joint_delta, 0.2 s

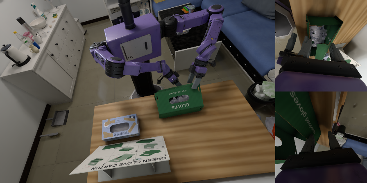R joints 106 -14 61 106 -120 -60 73, 365 210 56, 50 47 -73, -86 13 -50, 46. L joints 84 90 95 133 -67 -70 -41, 430 243 153, 32 -39 -86, 91 -13 40, 60. Torso joints 701. Base. Camera 810 -78 818, -57 -1 -82, 26 95 -20

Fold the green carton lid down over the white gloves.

R523502516505571504466501 L494476486479548437529499 B500500500
